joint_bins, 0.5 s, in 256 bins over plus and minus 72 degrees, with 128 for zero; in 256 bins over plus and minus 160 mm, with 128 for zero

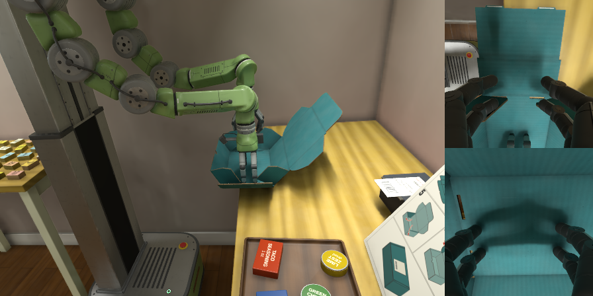R joints -19 11 27 46 149 100 77, 518 -46 17, 1 0 -100, -2 100 0, 98, tips 18 -57 146, 18 57 147, -18 57 146, -18 -57 147. L joints -3 3 26 68 139 121 -37, 510 171 72, 0 0 -100, 100 2 0, 57, tips 18 37 147, 18 -36 147, -18 -37 147, -18 37 147. Torso joints 807. Base. Camera 574 -867 521, -15 88 -44, 99 12 -10

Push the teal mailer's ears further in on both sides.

128 128 128 128 128 128 128 218 128 128 128 128 128 128 128 128 128 128 128 128 128 128 134 132 118 143 142 64 128 123 127 128 133 127 128 133 127 128 122 127 128 128 128 128
